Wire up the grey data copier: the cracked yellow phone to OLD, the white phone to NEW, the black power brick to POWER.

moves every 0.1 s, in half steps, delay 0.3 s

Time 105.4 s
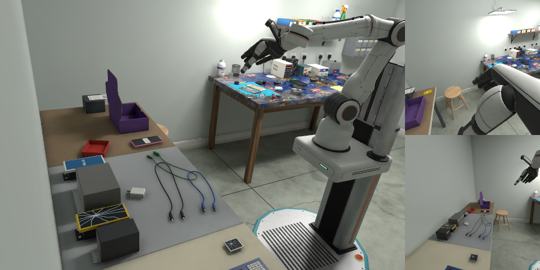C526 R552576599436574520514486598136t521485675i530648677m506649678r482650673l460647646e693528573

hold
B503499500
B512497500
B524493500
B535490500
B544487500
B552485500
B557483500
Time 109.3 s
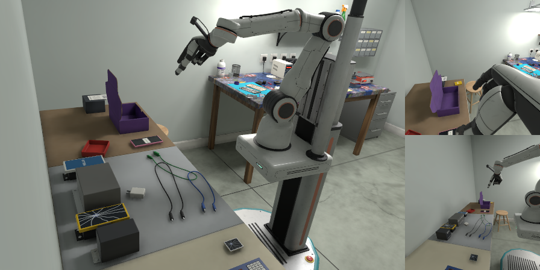C526 R479581579442581508495487599070t522503677i522628678m509562605r485557594l469556585e622528567

R501524425495466487500t500509497i500488488
R503526424497464486500t500509491i502488480
R505526423497464486500t501510483i502489484
R508528422498464488500i501490491
R511528423498464488500t500503491i501490498
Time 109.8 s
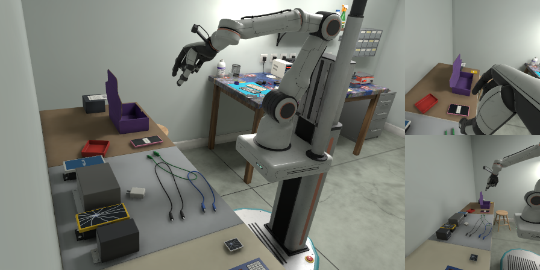C526 R479588558454588491464491593042t522521675i522607669m509562605r485557594l469556585e621528570

R515528423498464488500t501506494i502488500
R517528423496464491500t502511495i501495500
R519528422497464493500t501510497i500495500
R523528422497462493500t501508499i500497500
R526528423497462493500t500507500
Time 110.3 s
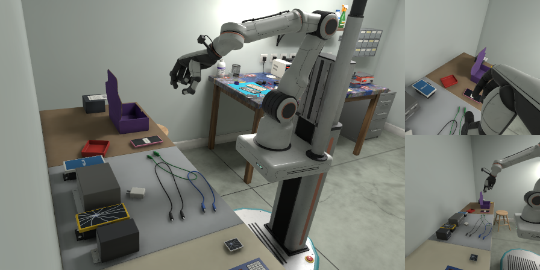C526 R482596536470593478435497576021t523533657i525589657m509561605r485557594l469556585e619527573

R527528425498464494500t500498499i500498499
R529526425498462494500t500503498i501493497m500500498r500500497l501500498
R531524426499462496500t500502500i500499500m500501500r501500500l501500500
R536524426499462498500t500505501r500500501
R538526427499464498500t500503500i500499500r500500501
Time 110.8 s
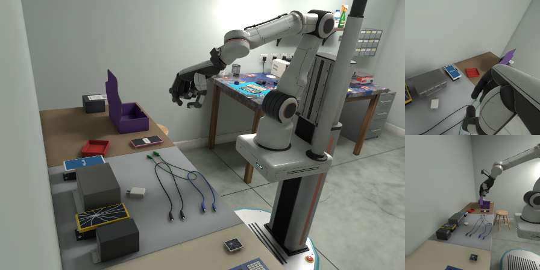C526 R490605512486594470412502547010t524542654i525585656m509561605r486557593l470556584e615527576

R539528429499464498500t501508497i501492496m500500496r500500496l500501497
R542532430500464500500t500501500i500501500m500500501r500500501l500500501
R542534432503464501500r500500501l500500501
R545536433503464501500
R546536435503464501500
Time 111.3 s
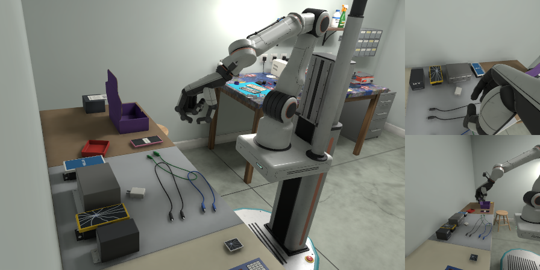C526 R500612494496595470402502518000t525550653i526580654m509562602r486557592l470556583e612526578

R538532449503470501500
R529526463503478501500
R517516478500488500500
hold
hold
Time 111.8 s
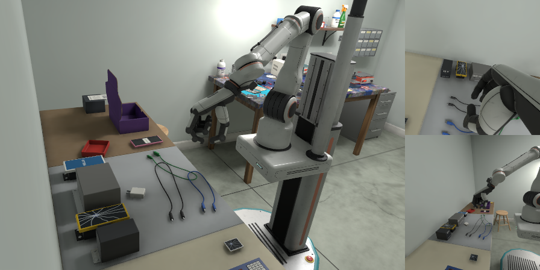C526 R512622477503597475401500486005t524547655i526585656m509562606r486557594l470556585e604524576

hold
hold
hold
R499498503
hold
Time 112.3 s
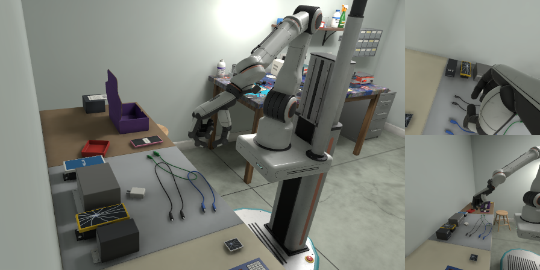C526 R513622476504597474401500484005t524547655i526585656m509562606r486557594l470556585e604524576

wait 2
R501502502
R501508502e500510500
R501520502e500522500
R498530501e500532500
R498538501e500538500
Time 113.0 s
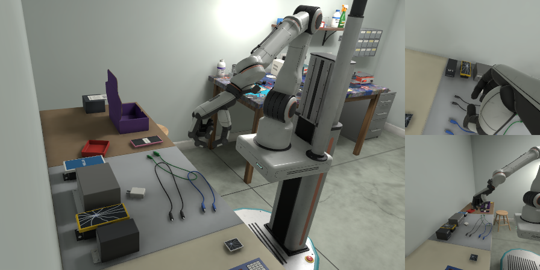C526 R513623476504597474401500484005t524547655i526585656m509562606r486557594l470556585e604525576

R501546502e499540498
R501550502e497540497
R500546500e497540497
R501542502e500540500
R501538502e501540502
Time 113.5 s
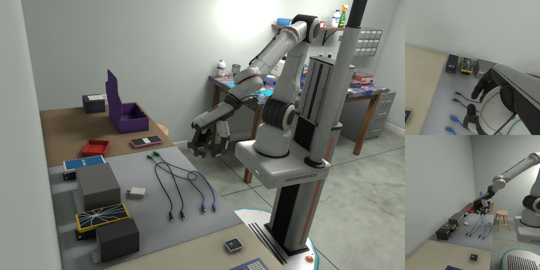C526 R513635476504597474401500484005t524547655i526585656m509562606r486557594l470556585e603535575

R499536503e500540500
R499536503e500540500
R501540502e500540500
R500538500e500540500
R500538500e500542500
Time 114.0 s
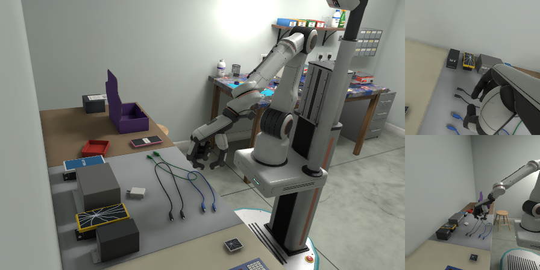C526 R513645476504597474401500484005t524547655i526585656m509562606r486557594l470556585e603543575

R499538503e500542500
R499540503e500542500
R500542500e500542500
R500542500e500542500
R501540502e500542500
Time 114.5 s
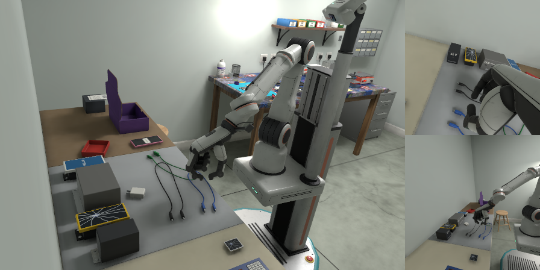C526 R513656476504597474401500484005t524547655i526585656m509562606r486557594l470556585e603554575

R501538502e501540502
R501538502e500540500
R498534501e501540502
R498526501e504542505
R501516502e503530503
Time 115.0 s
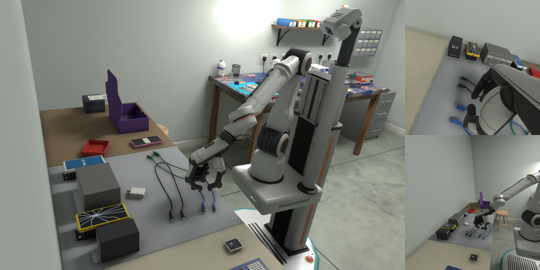C526 R513667476504597474401500484005t524547655i526585656m509562606r486557594l470556585e603566575

hold
hold
hold
hold
hold
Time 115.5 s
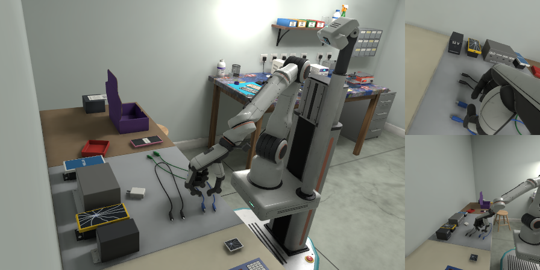C526 R513672476504597474401500484005t524547655i526585656m509562606r486557594l470556585e604574576

R498508494507500497500
R496514491514500492500
R497518486518500491500
R497520486518500491500
R496526489514498492500
R497530493510498494500
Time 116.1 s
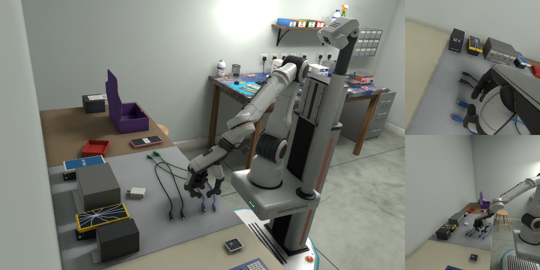C526 R512674475508598481401505485005t524547655i526585656m509562606r486557594l470556585e599572570

R499530498
R500526500502500499500
R501516502
hold
hold
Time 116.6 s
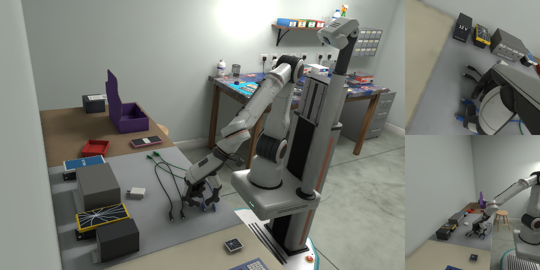C526 R512682473513599492402512485005t524547655i526585656m509562606r486557594l470556585e592571562

R501502502
R501506502
Ri499501501
Ri499501501
hold
Rt500500501
Rt500503500i500499501
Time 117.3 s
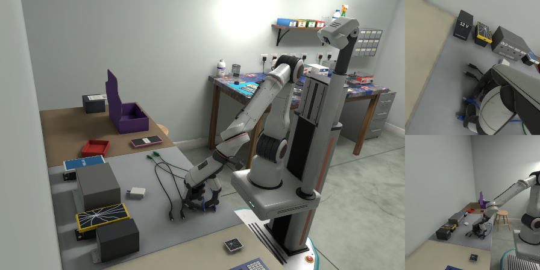C526 R512684473513599492402512485004t524548654i525585656m509562606r486557594l470556585e592571562

R501502502t500505500i500496501
hold
R501502502t500504500i500495500
R503500501i501495500
R508490488t500498500i501495500
R515480473500498500500t501502498i501497498m500500499r500500499l501500499
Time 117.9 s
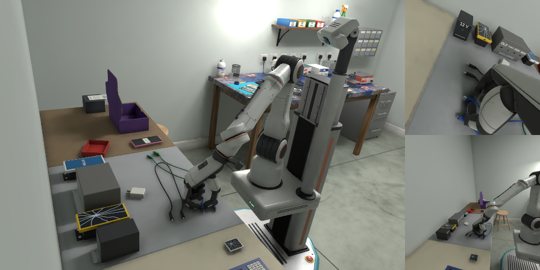C526 R512683473513599492402512485000t524552654i526581657m509562605r486557594l470556585e592571562

R522482453500496500500t501507496i501495496m500499495r500500496l501500496
R530496443500494500500t501512495i501492495
R523510455m500500495r500500496l501501496
R512518476i501491496m500500495r500500496l501501496
R504514494t502510496r500500496
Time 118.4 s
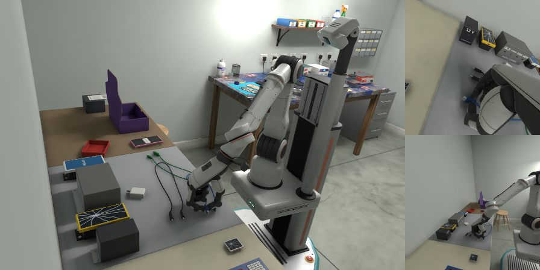C526 R517681463513599493402512483000t524553654i526579656m509561601r486557590l470556581e589571559

R502506499m500500496r500501496l500501497
Rt502510495i502491495m500500496r500501496l500501497
hold
Rt501508496i501493496m500500498r500500498l500500498
Rt500503499i500498499m500500501r500500501l500500501
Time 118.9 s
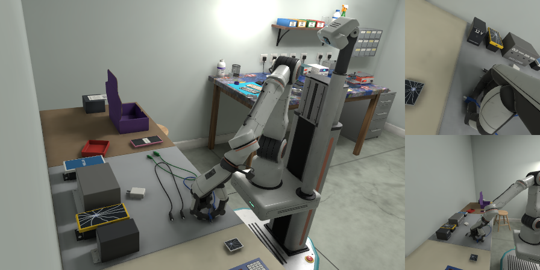C526 R518684460513599492402512482000t524554654i526579656m509562595r486557585l470557577e588571556

Rt500499500i500501500m500500502r500500502
Rt500498500i500501500
Rt500498500i500502500
Rt500498500i499503500
Rt500495500i499506500m500500502r500500502l500499502
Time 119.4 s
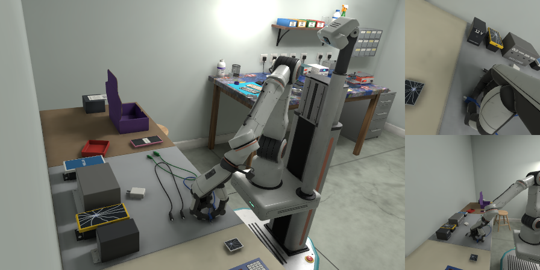C526 R518684460513599492402512482000t524552654i526580656m509561595r487557585l469558576e588571556

Ri499507501m500499504r500500503
Rt500497500i499506501m500498505r500498504l500500504
Ri499505501m500499505r500498504l500500504
R499498503i499504501r499500503l500500502
R494492502505498496500i499503502m500501503r499500503l500500502
